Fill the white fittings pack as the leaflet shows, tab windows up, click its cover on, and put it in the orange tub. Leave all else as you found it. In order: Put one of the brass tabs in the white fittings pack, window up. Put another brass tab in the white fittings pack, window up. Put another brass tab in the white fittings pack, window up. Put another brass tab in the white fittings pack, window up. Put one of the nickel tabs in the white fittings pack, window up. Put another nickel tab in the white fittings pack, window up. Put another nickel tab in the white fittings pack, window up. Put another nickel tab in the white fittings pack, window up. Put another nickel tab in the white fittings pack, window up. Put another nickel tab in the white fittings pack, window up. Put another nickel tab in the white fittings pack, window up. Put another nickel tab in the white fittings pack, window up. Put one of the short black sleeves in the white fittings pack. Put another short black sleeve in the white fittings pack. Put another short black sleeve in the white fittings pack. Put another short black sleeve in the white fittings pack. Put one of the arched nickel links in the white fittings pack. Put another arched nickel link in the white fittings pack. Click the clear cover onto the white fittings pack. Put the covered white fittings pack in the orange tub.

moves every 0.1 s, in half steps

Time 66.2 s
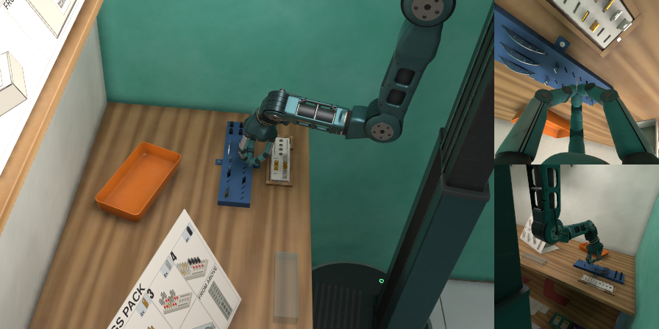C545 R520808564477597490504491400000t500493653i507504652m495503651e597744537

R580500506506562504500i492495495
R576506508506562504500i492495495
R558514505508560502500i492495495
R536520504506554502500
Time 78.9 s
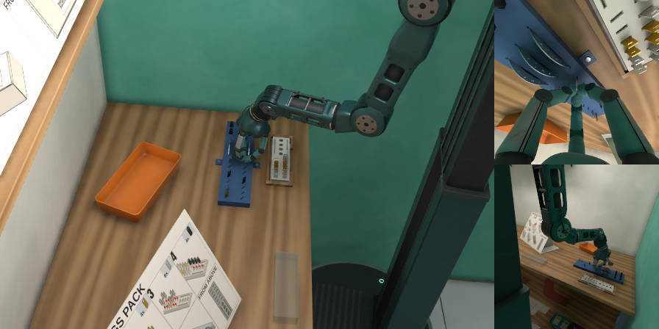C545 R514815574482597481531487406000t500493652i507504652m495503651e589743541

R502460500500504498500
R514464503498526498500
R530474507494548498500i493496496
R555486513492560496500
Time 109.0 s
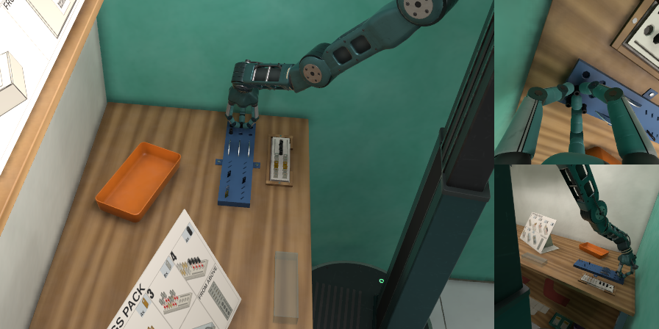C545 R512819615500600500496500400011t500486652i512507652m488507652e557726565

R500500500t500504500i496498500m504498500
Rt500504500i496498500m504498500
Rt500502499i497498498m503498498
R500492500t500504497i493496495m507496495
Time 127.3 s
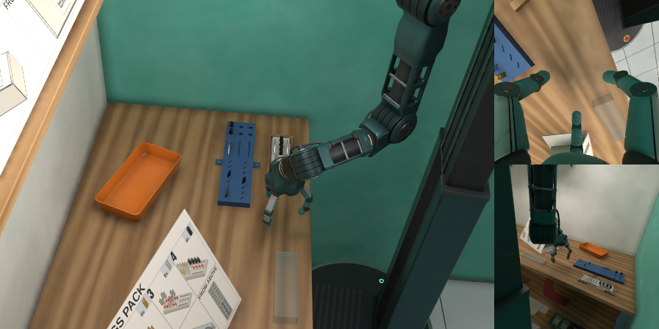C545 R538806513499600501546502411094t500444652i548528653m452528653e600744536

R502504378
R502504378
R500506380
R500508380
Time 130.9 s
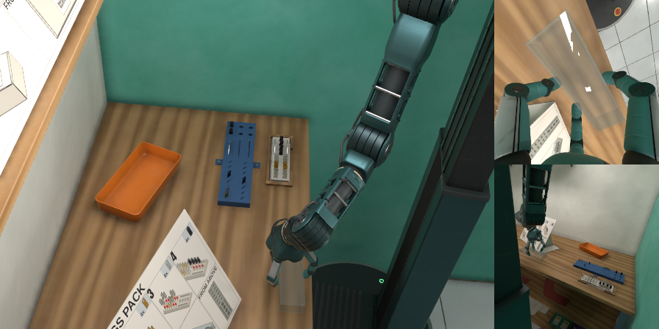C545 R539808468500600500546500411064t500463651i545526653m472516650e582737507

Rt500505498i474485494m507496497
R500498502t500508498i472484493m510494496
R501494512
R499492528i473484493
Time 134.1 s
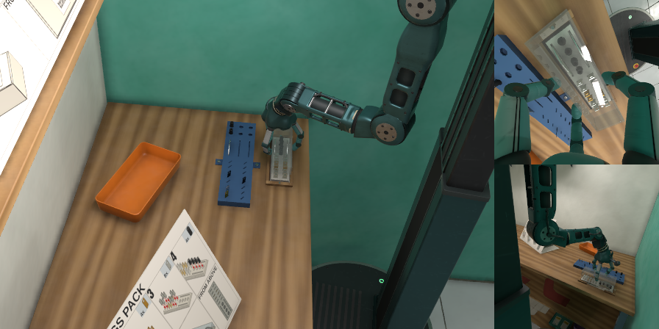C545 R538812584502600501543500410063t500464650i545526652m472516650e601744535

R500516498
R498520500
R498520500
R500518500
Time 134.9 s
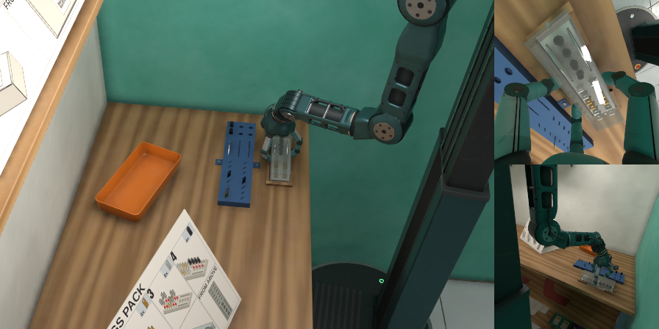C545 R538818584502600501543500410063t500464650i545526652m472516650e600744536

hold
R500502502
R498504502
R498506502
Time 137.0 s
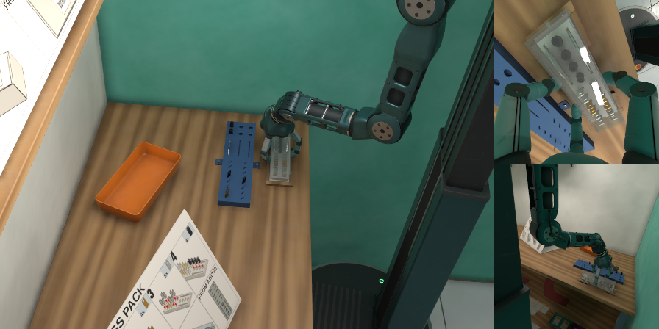C545 R537819584502600501543500410063t500465650i545526652m473516650e599744536

R500462498t500504499i474485495
R498454500
R498454500i475485495m506497498
R500460500
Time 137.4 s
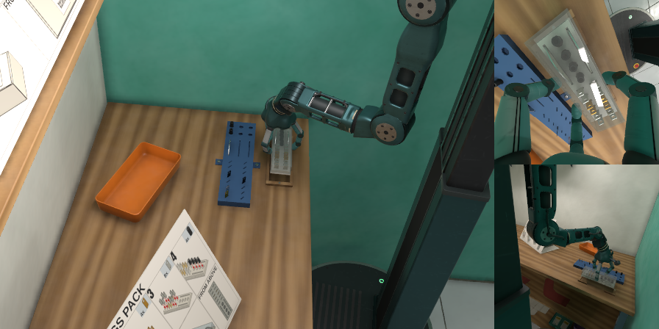C545 R537810584502600501543501410063t500465650i545526652m473516650e601744535

R500476500
hold
hold
hold
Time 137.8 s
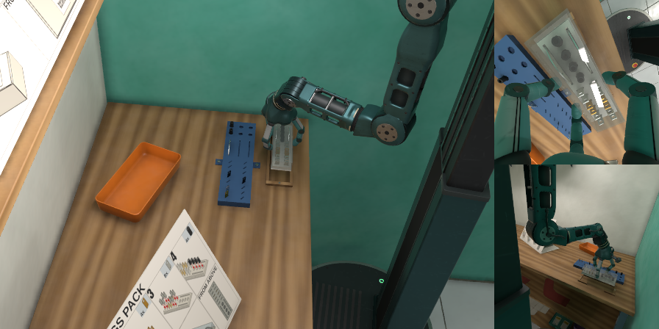C545 R537807584502600501543500410063t500465650i545526652m473516650e601744535

hold
R492490498500502500500
R482476495500504502500
R459456488500504504500
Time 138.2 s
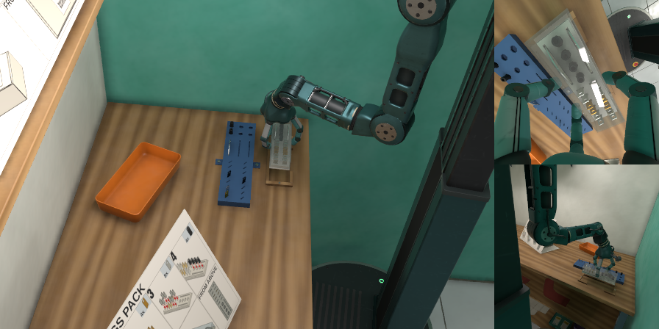C545 R536805584501600501542501409063t500465650i545526652m473516650e600744536

R441442481500504504500
R425428478500504504500
R417422476500504502500
R413420474500502502500
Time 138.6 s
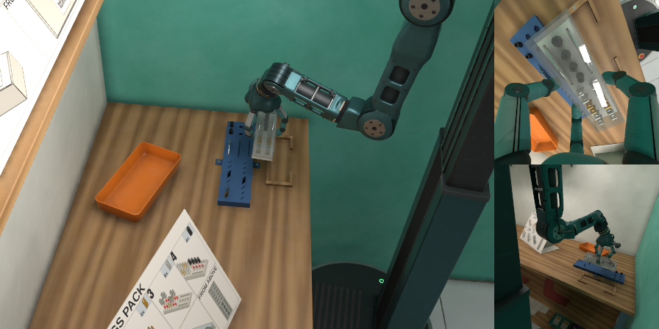C545 R522792580499600502539502408063t500465650i545526652m473516650e591743539

R413418472500502502500
R415418474498502502500
R415418474498504502500
R415418474
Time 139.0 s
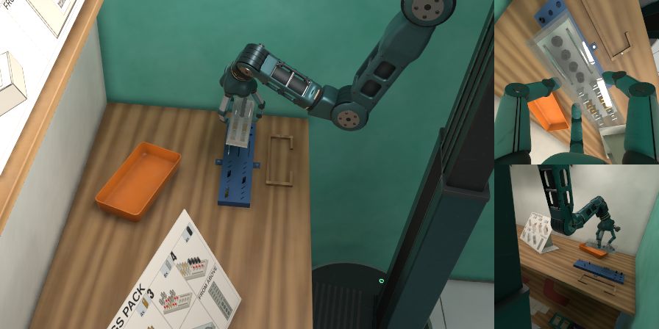C545 R504775574497600502537503407063t500465650i545526652m473516650e573739542

R413418472500502502500
R413418474500502504500
R415418474
R415416474500502502500
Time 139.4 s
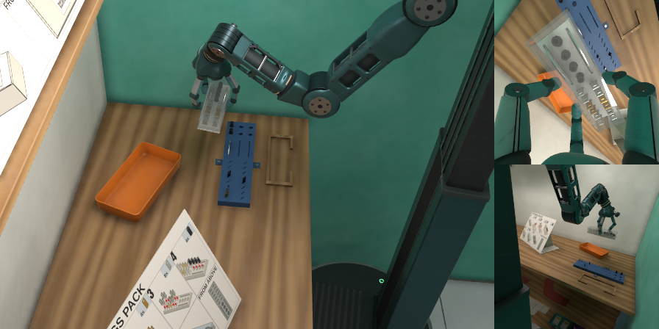C545 R488760570495600502536504407063t500465650i545526652m473516650e554730543

R415418474500502502500
R415418474500502504500
R415418474500502504500
R415416474500502504500
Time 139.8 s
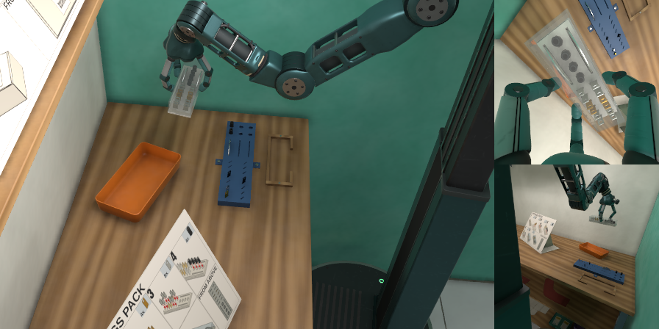C545 R468742564494600502534504406063t500465650i545526652m473516650e537715541

R415416474500502504500
R415416474500504504500
R417418474500504504500
R421424476500504504500
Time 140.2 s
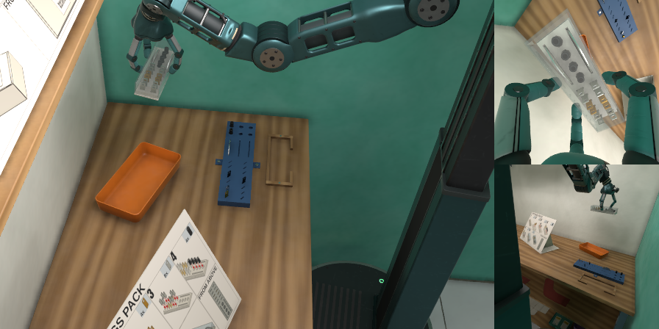C545 R451725558492600503532505405063t500465650i545526652m473516650e522694538

R431432479500504504500
R449448484500504506500
R469466489500504506500
R486486495
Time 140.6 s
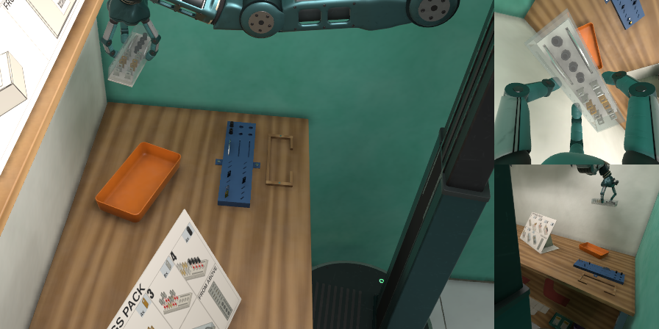C545 R440715555490599503530506405063t500465650i545526652m473516650e515672536

hold
hold
hold
hold
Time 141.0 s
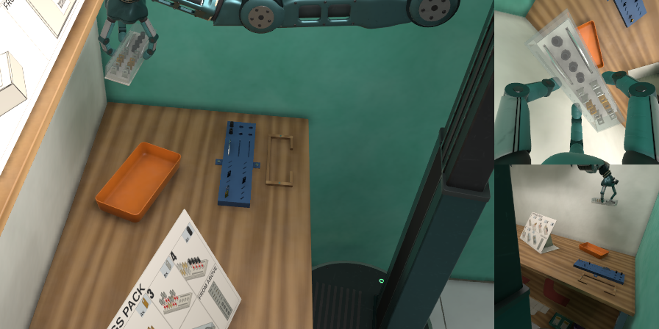C545 R439714555489599503529507404063t500465650i545526652m473516650e515670536

R502504500e500506500
R502512500e500514500
R502522500e500522500
R500528500e500528500
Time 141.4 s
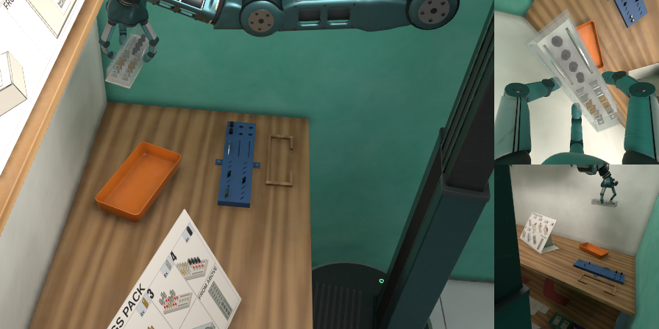C545 R439716555489599503529507404063t500465650i545526652m473516650e515673536

R500534500e500534500
R500542500e500538500
R500544500e500540500
R500546500e500542500
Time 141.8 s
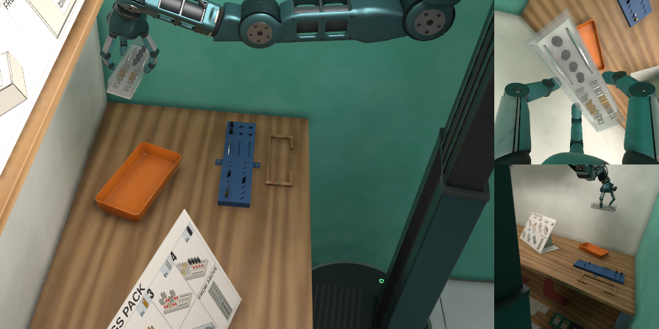C545 R439725555489599503529507404063t500465650i545526652m473516650e515681536

R502542500e500544500
R500536500e500538500
R500538500e500540500
R500544500e500544500
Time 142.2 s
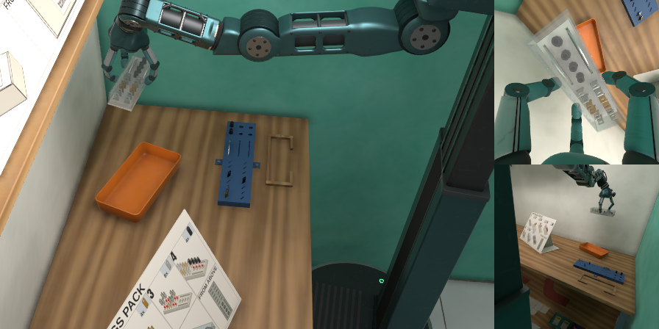C545 R439733555488599503529507404063t500465650i545526652m473516650e515690536

R502546500e500546500
R502540500e500542500
R502538500e498540502
R500538500e500538500
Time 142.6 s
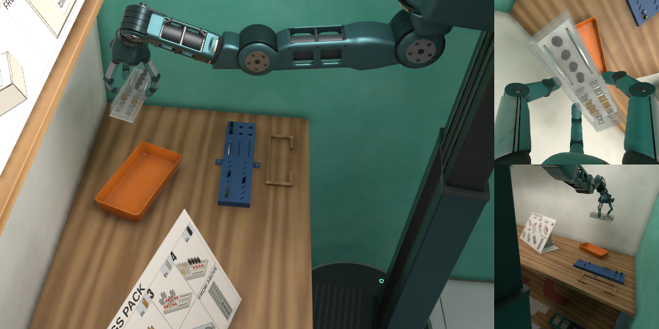C545 R439743555489599503529507404063t500465650i545526652m473516650e515699536

R500542500e500540500
R500536500e500538500
R502538500e500540500
R500534500e500536500
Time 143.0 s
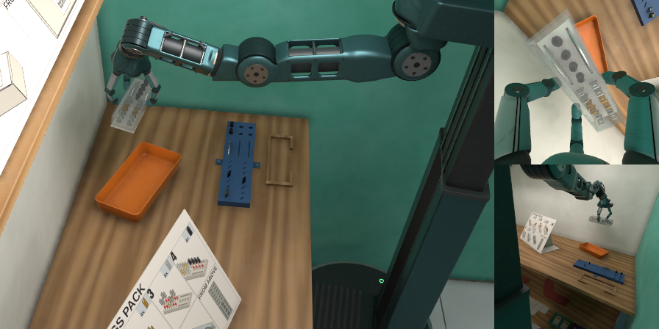C545 R439751555488599503529507404063t500465650i545526652m473516650e515707536

R502540500e500540500
R500536500e500538500
R500538500e500538500
R500542500e500542500
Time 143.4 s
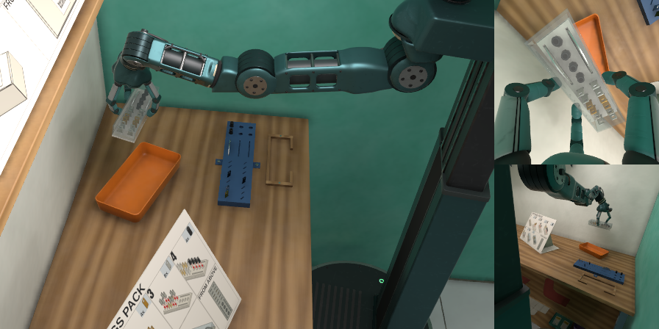C545 R439759555488599503529507404063t500465650i545526652m473516650e515715536

R502544500e500544500
R502538500e500540500
R500532500e500534500
R500536500e500538500
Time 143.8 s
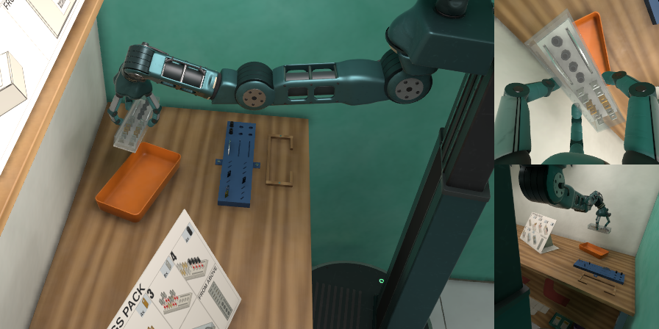C545 R439767555489599503529507404063t500465650i545526652m473516650e515723536

R500542500e500542500
R500546500e500546500
R500544500e500544500
R502544500e500544500
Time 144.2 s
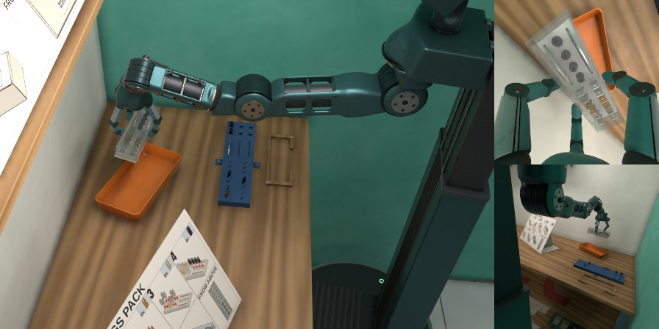C545 R439776555489599503529507404063t500465650i545526652m473516650e515732536

R502536500e500538500
R502536500e498538502
R500538500e500538500
R500538500e500538500
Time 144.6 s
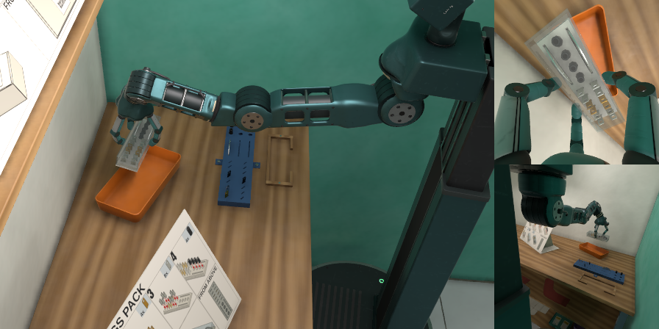C545 R439783555489599503529507404063t500465650i545526652m473516650e515741536

R500538500e500538500
R500538500e500538500
R502542500e500542500
R500536500e500538500
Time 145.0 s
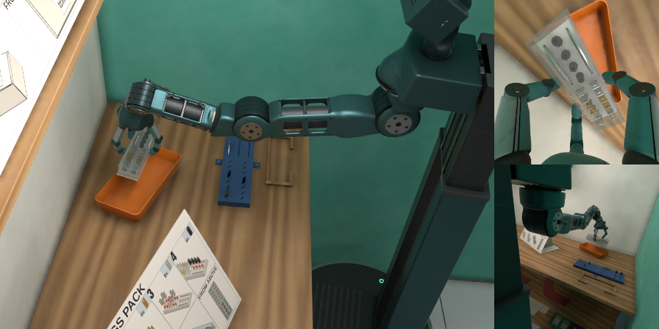C545 R439793555489599503529507404063t500465650i545526652m473516650e515749536

R500538500e500540500
R500540500e500542500
R502540500e500542500
R500530500e500534500
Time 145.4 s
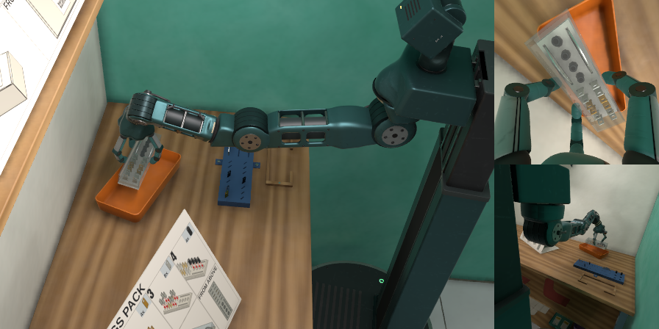C545 R439800555489599503529507404063t500465650i545526652m473516650e515757536

R500524500e498528500
R502516500
R502508500
hold
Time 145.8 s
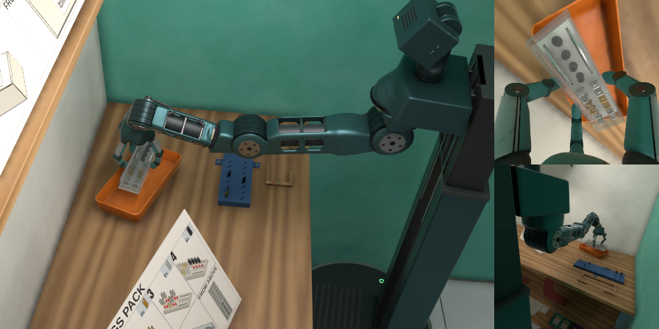C545 R439805555488599503529507404063t500465650i545526652m473516650e515762536

hold
hold
R500508498
R498514494
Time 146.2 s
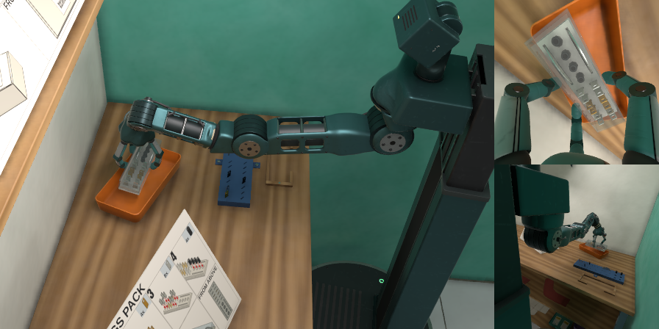C545 R439806554489599503529507404063t500465650i545526652m473516650e515762536

R498524494
R500528498
R502536500
R500534502
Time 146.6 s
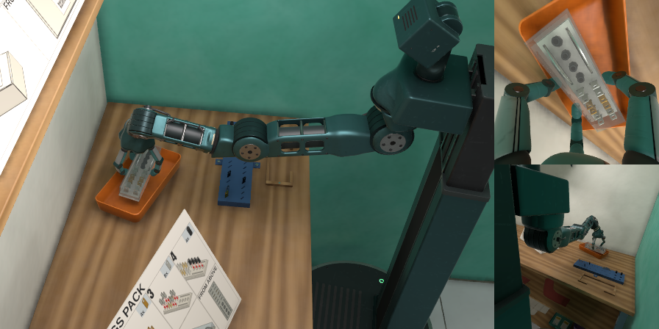C545 R439811554489599503529507404063t500465650i545526652m473516650e516764535

R500532500
R500526500
R500520500
R502514500
